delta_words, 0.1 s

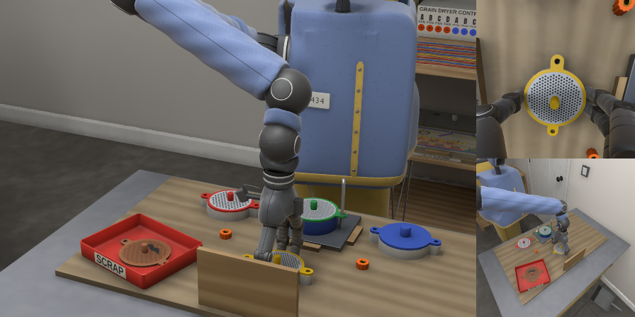R 72 832 1340, 0 100 0, 41 0 91, 101, tips 0 -65 177, 15 59 178, -15 58 178. Base. Camera 874, 0 41 91, 100 1 0

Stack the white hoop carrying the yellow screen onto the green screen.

R up 5 close 15t500517500i500486500m500486499 B500500500
